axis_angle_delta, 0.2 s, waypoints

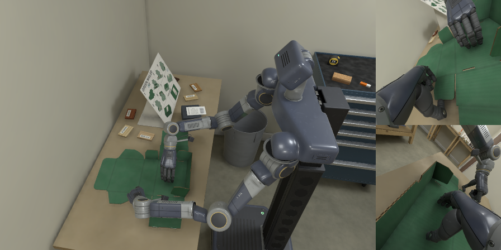R 501 -3 16, 1 1 -100, -4 100 1, 81, tips 16 -2 124, 21 94 126, 5 93 124, -13 96 122, -28 96 106. L 623 181 9, 8 -16 -98, -45 87 -18, 32, tips 14 -14 108, 16 -78 107, 6 -44 74, -10 -40 66, -21 -39 59. Base. Camera 350 957 1241, 6 -73 -68, -99 -10 2

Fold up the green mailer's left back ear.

right position: -0.2 -0.2 -1.1; rotation: -0.90 0.31 -0.31 1.0; gripper: 7.9; thumb: 0.0 0.3 0.0; index: 0.0 0.1 0.0; middle: -0.1 0.1 0.1; ring: 0.0 0.0 0.0; little: 0.0 0.0 0.0
left position: 0.1 -1.2 3.0; rotation: -0.97 0.20 0.11 0.3; gripper: 2.8; thumb: 0.3 -0.3 -0.2; index: 0.0 0.0 0.0; middle: 0.0 0.0 0.0; ring: 0.0 0.0 0.0; little: 0.1 0.0 0.0
base: 0.0 0.0 0.0
